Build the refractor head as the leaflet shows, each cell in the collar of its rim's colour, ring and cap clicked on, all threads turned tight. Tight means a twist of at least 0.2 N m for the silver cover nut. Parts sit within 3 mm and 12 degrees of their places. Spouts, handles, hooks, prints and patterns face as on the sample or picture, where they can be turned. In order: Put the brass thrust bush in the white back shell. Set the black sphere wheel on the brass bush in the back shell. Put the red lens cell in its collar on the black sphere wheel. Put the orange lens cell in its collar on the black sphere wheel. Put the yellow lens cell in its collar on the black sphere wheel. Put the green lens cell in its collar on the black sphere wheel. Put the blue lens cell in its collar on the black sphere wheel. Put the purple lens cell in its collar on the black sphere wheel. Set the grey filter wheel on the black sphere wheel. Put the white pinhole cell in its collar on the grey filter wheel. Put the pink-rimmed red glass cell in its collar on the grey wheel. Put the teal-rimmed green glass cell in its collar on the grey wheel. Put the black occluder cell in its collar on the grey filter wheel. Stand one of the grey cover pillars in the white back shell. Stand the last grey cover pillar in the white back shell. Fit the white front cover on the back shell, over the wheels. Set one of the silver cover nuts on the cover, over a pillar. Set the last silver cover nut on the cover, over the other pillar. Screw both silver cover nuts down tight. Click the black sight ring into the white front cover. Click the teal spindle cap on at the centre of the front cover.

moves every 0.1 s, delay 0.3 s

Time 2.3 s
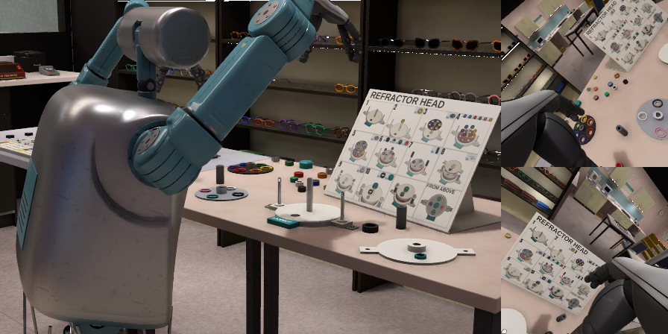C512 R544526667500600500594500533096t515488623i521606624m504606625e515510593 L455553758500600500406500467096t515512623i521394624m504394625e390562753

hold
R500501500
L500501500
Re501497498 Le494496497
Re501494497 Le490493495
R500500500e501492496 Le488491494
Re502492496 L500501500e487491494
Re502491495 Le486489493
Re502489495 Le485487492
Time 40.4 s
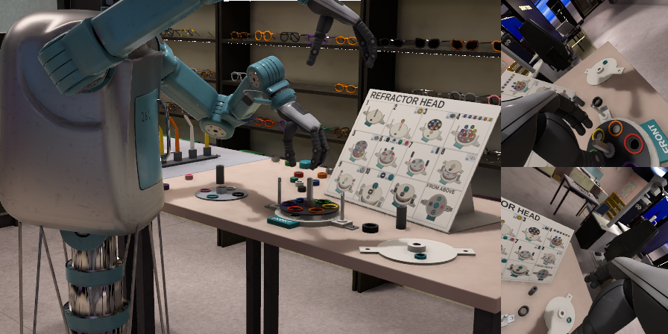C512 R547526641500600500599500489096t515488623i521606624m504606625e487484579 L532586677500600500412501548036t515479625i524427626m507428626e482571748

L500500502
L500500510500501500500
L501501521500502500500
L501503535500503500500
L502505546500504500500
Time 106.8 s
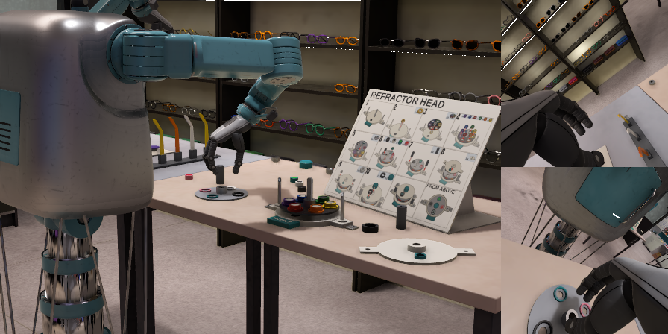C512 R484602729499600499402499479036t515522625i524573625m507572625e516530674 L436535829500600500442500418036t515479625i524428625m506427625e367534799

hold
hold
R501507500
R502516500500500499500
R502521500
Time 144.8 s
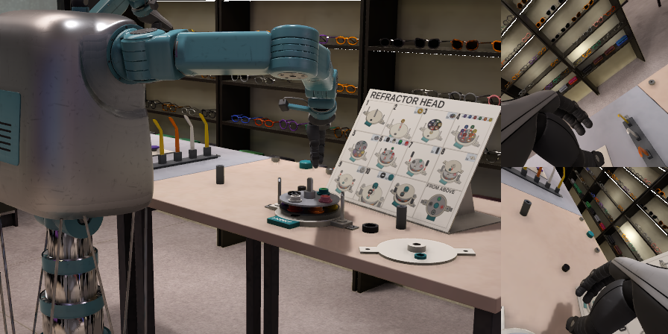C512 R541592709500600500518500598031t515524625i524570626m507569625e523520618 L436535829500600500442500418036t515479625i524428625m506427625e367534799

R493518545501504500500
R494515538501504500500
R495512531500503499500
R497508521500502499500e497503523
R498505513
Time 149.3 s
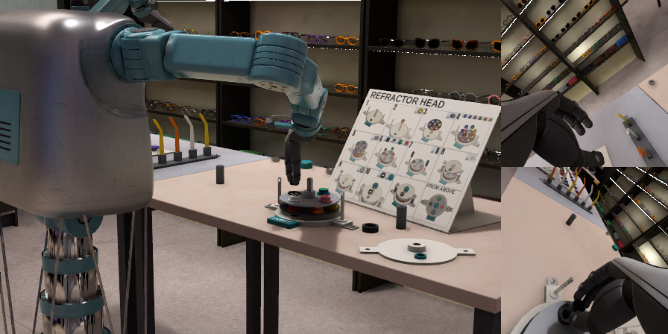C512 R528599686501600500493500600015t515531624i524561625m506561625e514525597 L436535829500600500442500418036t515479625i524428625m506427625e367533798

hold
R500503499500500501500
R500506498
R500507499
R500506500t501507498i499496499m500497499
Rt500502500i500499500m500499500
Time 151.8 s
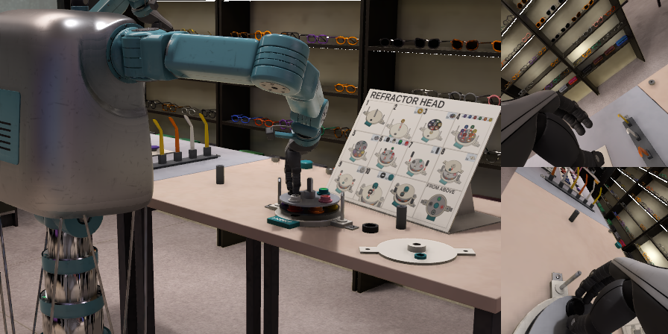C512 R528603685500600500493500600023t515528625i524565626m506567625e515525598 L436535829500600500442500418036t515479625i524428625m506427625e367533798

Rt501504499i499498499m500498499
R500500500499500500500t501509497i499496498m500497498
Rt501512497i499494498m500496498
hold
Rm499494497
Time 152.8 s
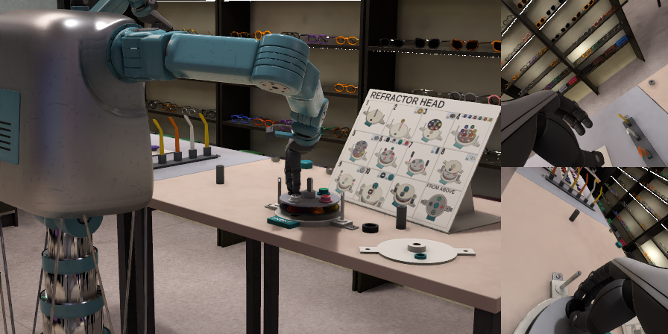C512 R528603685500600499493501600016t514532624i524562625m506564625e515525599 L436535829500600500442500418036t515479625i524428625m506427625e367533798

R500499501t500502500i500498500m500500501
Rt500499500i500501500m500503501
Rt500499500m500503501
Rt500498500i500502500m500504500
Rt500498500i500502500m500504500
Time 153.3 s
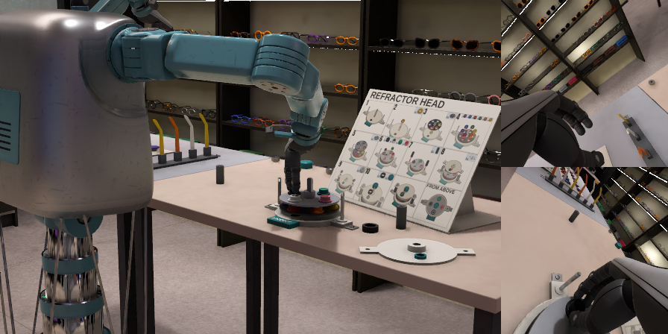C512 R528602686500600500493500600016t515531624i524563626m506563625e515525598 L436535829500600500442500418036t515479625i524428625m506427625e367533798

Rt500494500i500506500m500506500
Rm500503500
hold
hold
hold
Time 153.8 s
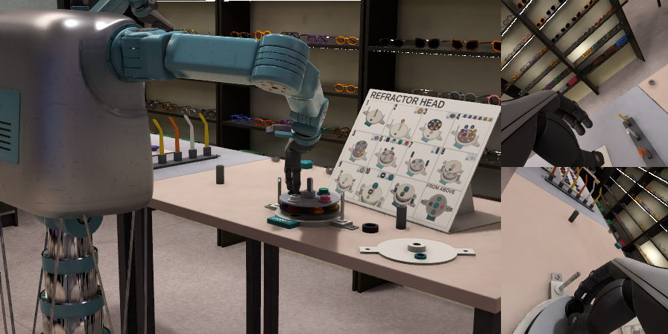C512 R528602686500600500493500600026t515527624i524567626m506569625e515525598 L436535829500600500442500418036t515479625i524428625m506427625e367533798

hold
R499489500
R499478500
R499469501
R497467505
R491475515
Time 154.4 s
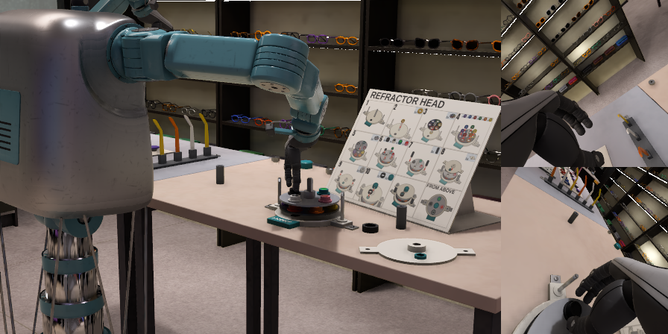C512 R527598686500600500493500600030t514524624i524570626m506570625e514525597 L436535829500600500442500418036t515479625i524428625m506427625e367533798

R485488526e512491518
R478499536
R474504543
R471507546
R470508547
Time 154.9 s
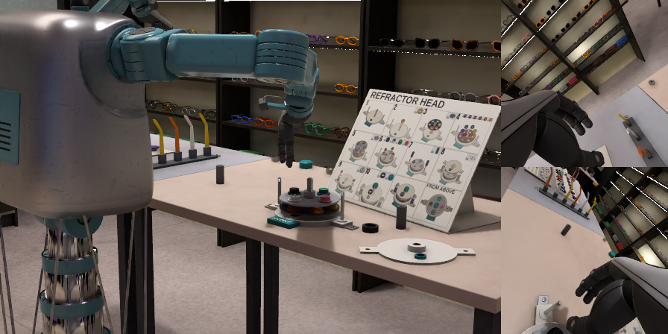C512 R521588696500600500493500600030t514524624i524570626m506570625e517521603 L436535829499600500442500418036t515479625i524428625m506427625e367534799

R470508548e512497557
R471507548500500500500e508499558
R471507547e504502555
R471508547e500506553
R471507547e495508554
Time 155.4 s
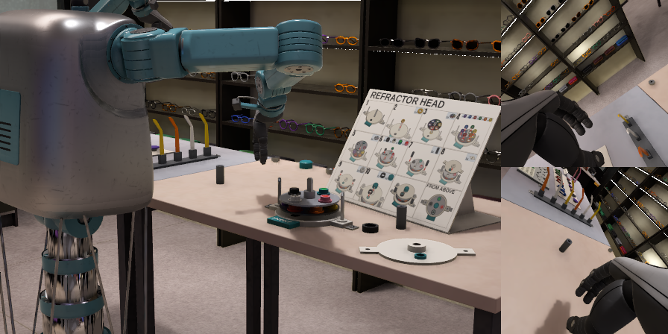C512 R506592721500600499493501600030t514524624i524570626m506570625e525519631 L436535829500600500442500418036t515479625i524428625m506427625e367533798

R471507547e491509553
R472507546e487509551
R473507545e484509547
R476506539e483509541
R480505532e484507533
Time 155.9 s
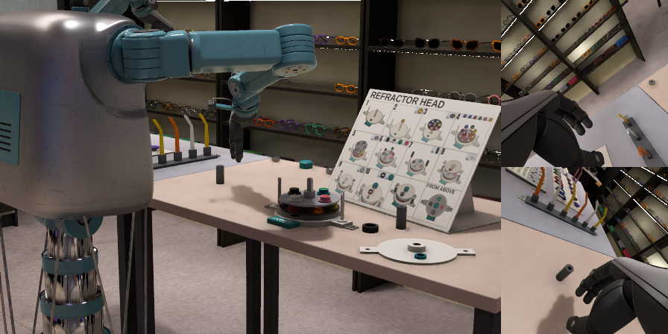C512 R491596747500600499493501600030t515524624i524570626m506570625e522523661 L436535829500600500442500418036t515479625i524428625m506427625e367534799

R486504522
R492502514
R497500506
hold
R500500500
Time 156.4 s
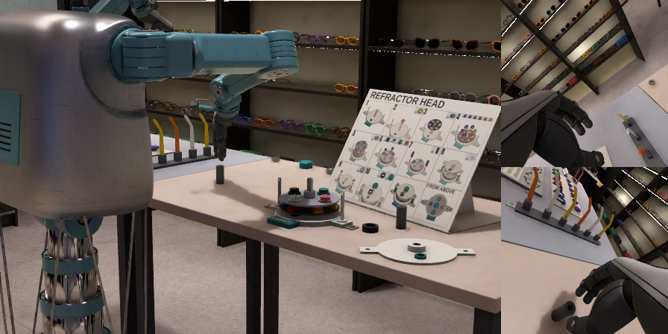C512 R481598762500600499493501600030t515524624i524570626m506570625e515526677 L436535829500600500442500418036t515479625i524428625m506427625e367534799

hold
R500502500
R501511500
R502520500t501503500i499495500m501497500
R501520500t501506500i499493500m501495500
R500515500i500493499m500495500
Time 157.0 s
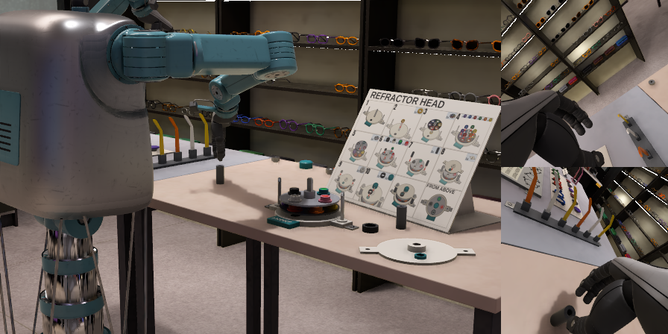C512 R481600763500600500493500600030t515524624i524570626m506570625e514527677 L436535829500600500442500418036t515479625i524428625m506427625e367534799

R500508500t500504500i500493499m500495500
Rt500504500i500494500m500495500
R501501500t500499500i499500500m500495500
Ri500501500m500494500
Rm500494500
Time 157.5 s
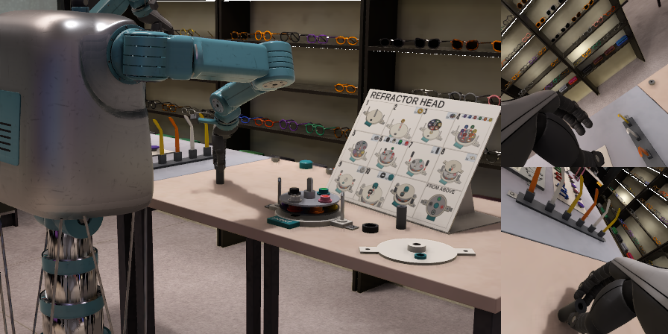C512 R481606763500600500493500600017t515530624i524561626m507563626e514532677 L436535829500600500442500418036t515479625i524428625m506427625e367534799

Rt500504499i500497499m500499499
Rt500509498i499495499m500499498
Rm500500499
Rt500508498m500498499
Rt501509498i500495499m499497499
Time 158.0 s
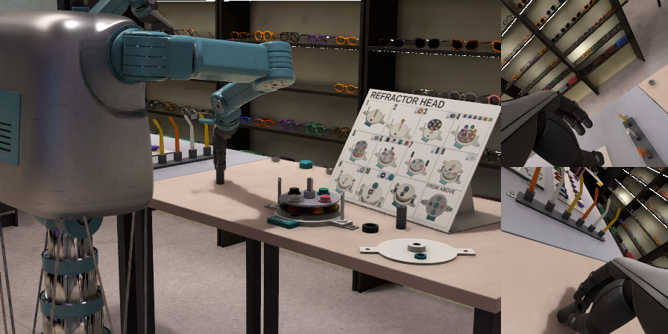C512 R482607763500600500493500600015t515529624i524560625m507559625e514532677 L436535829500600500442500418036t515479625i524428625m506427625e367534799

Rm499496498
Ri499494498
hold
hold
R500490500
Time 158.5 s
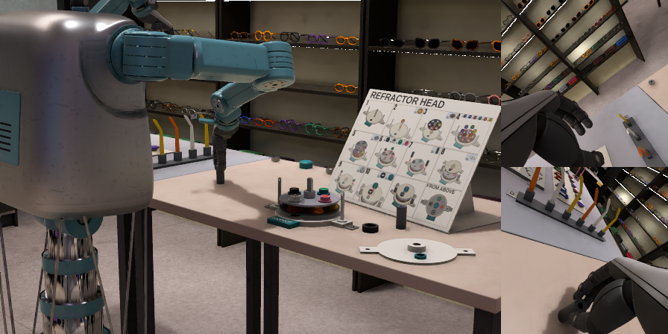C512 R482607763500600500493500600014t515531624i524561626m506559625e514532677 L436535829500600500442500418036t515479625i524428625m506427625e367534799

R500480499
R503475493
R508475486e510480484
R515480474e515482472
R521486463e518486461
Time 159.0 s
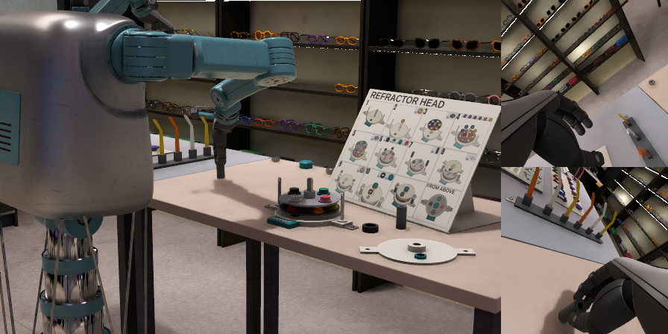C512 R482600761500600500493500600014t515531624i524560625m506559625e515528676 L436535829500600500442500418036t515479625i524428625m506427625e367534799

R524490457500500500500e518489454
R525490455t501511497i499493498e515489451
R525490454t502512497m500496499
R526489454t502513497i499492498
R526489455
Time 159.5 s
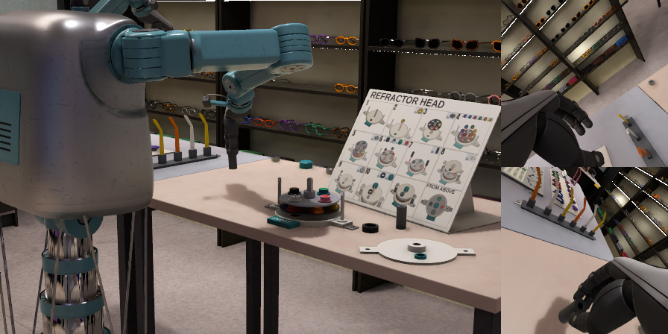C512 R493592742500600501493499600014t515531624i524560625m506559625e524520655 L436535829500600500442500418036t515479625i524428625m506427625e367534799

R526489455i498492497
R526489455m500495498e495494447
R525489455e491497448
R525489455e488501448
R524491457e485506451
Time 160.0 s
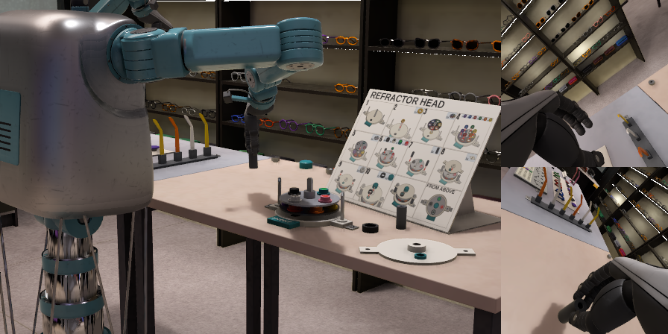C512 R506586718500600501493499600013t515531624i524560626m506559625e524517625 L436535829500600500442500419036t515479625i524428625m506427625e367533798

R521496464e486507462
R516501472
R510506482t501510497m500497499
R506508490t501508498i499494498m500498499
R503506496
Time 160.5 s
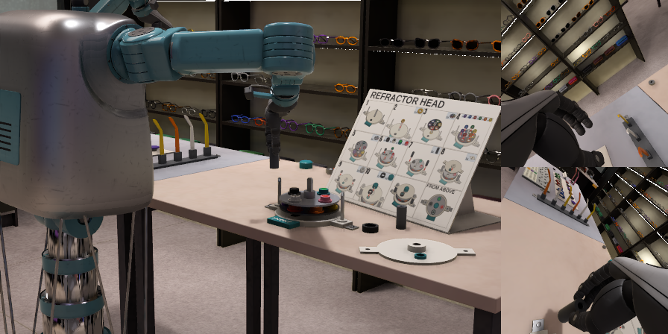C512 R518583697500600501493499600013t515531624i523560625m506558625e517520603 L436535829500600500442500418036t515479625i524428625m506427625e367534799

hold
R501500500500500499500
hold
hold
R500503501499500502500
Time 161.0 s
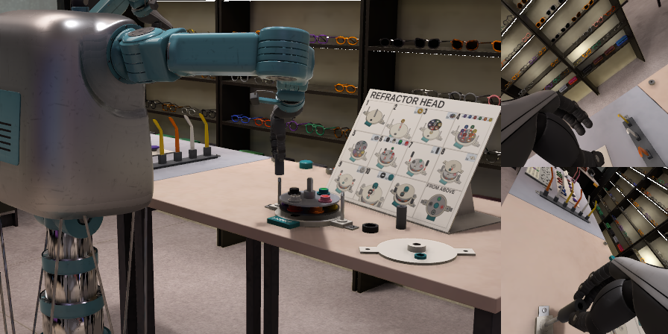C512 R519585694501600500493500600014t515531624i523560625m506559625e516521600 L436535829500600500442500418036t515479625i524428625m506427625e367534799

R501507501498500503500
R501509501
R500508500
hold
hold
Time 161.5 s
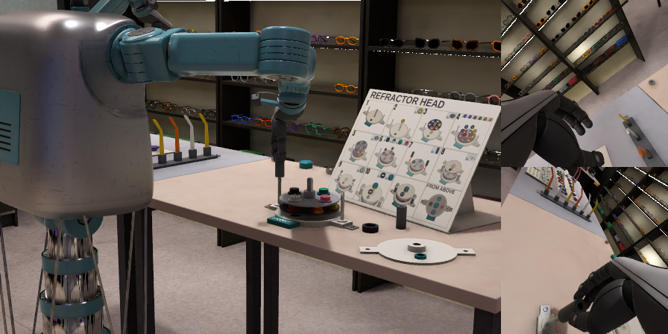C512 R520587694498600499493501600014t515531624i523560625m506559625e517521602 L436535829500600500442500418036t515479625i524428625m506427625e367534799

hold
R500511500
R500522500
R500529500
R500528500
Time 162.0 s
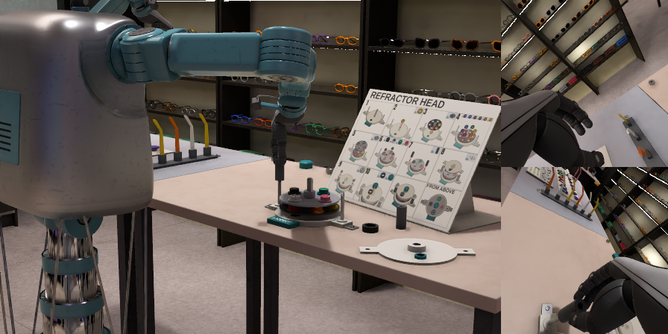C512 R520590694498600499493501600014t515531624i523560625m506559625e517522603 L436535829500600500442500418036t515479625i524428625m506427625e367534799

R500522500
R500514500t501507498i500495498m500498499
R500507500t500502500i500498500m500499500
Rt500499500i500501500m500501500
Rt500499500i499502500
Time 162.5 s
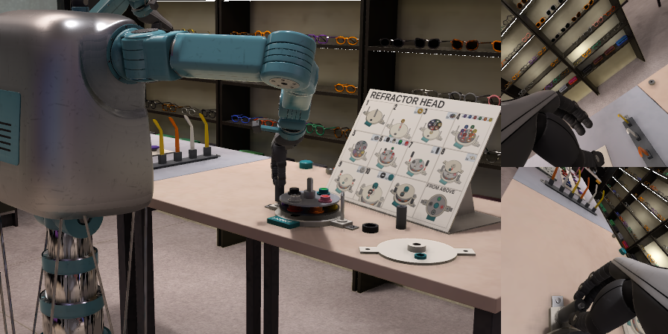C512 R520602694498600498493501600014t515531624i523560625m506559625e519524606 L436535829500600500442500418036t515479625i524428625m506427625e367534799

Rt500498500i499502500m500502500
Rt500498500i500503500m500503500
Rt500495500i500505500m500508500
Rt501495500i500507500m500509500
Ri500505500
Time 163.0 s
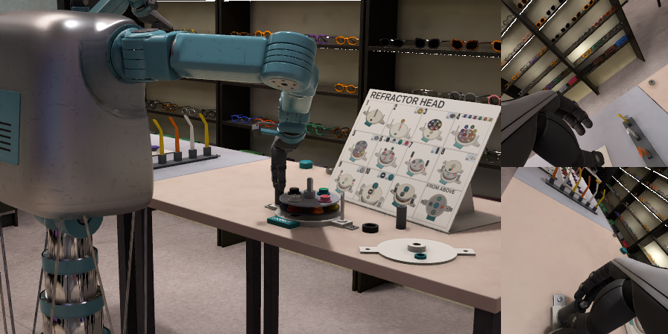C512 R520603694498600499493501600019t514528625i523563626m506561625e519525606 L436535829500600500442500418036t515479625i524428625m506427625e367534799

hold
hold
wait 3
R500489500
R500477500
R500468500
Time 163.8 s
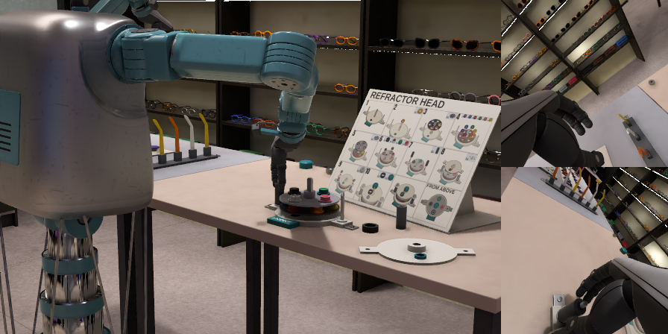C512 R520603694498600499493501600031t515523625i523569626m506570625e519525606 L436535829500600500442500418036t515479625i524428625m506427625e367534799

R499466500500500499500
R500472500501500499500
R500482500501500499500e498493495
R500492500e499495499
hold
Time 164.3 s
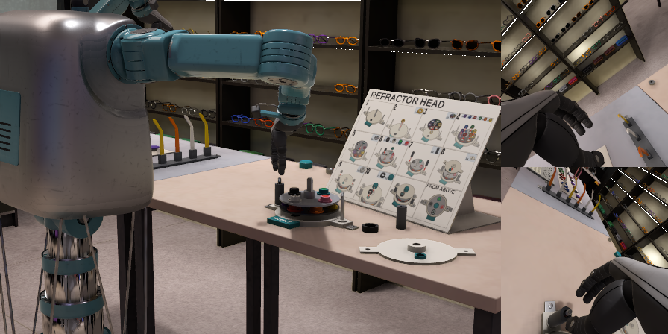C512 R519589695499600499493501600031t515523625i523569626m506570625e517522602 L436535829500600500442500418036t515479625i524428625m506427625e367534799

hold
hold
B500500499
B501497493
B502493482
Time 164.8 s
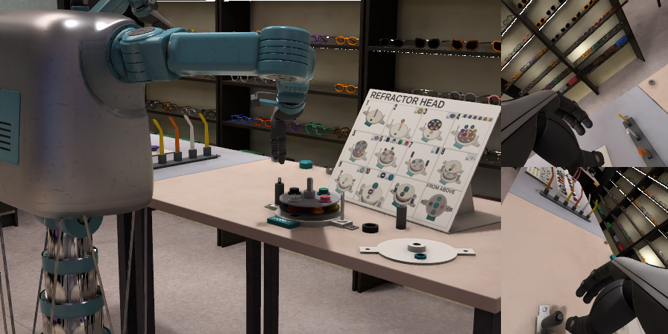C512 R520586694500600500493500600031t515523625i523569626m506570625e516521601 L436535829500600500442500418036t515479625i524428625m506427625e367534798

B504487469
B505482457
B506478447
B507475439
B508473432
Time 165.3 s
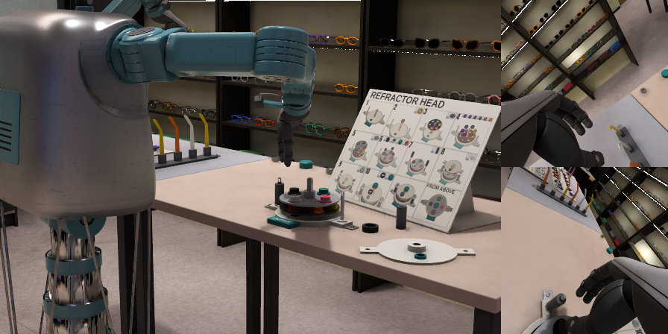C512 R526586681500600500502500600031t515523625i523569626m506570625e514521588 L454535822500600500435500424036t515479625i524428625m506427625e383533798

B508471428
B508470425
B507470425
B507471428
B507472433
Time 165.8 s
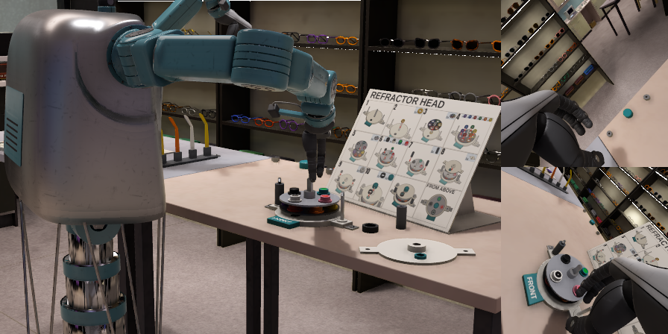C512 R537586638500600500528500596031t515523625i523569626m506570625e502521552 L505535794499600500418499443036t515479625i524428625m506427625e430533789

B507475439
B506479448
B505484458
B504488470
B502493482
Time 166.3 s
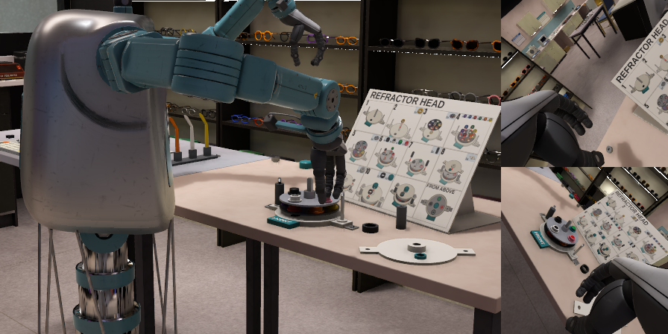C512 R537586596500600500551500586031t515523625i523569626m506570625e482521521 L544535754499600500406499465036t515479625i524428625m506427625e470533768

hold
hold
hold
hold
hold
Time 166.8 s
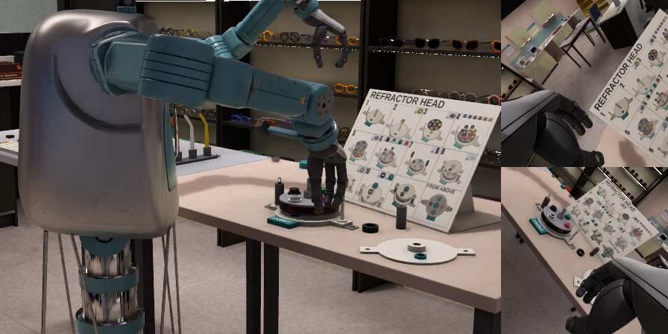C512 R535586586500600500556500583031t515523625i523569626m506570625e476521515 L552535744500600500404500471036t515479625i524428625m506427625e479533762

hold
hold
R506501509500501500500
R513503518500503500500
R521506529500504500500
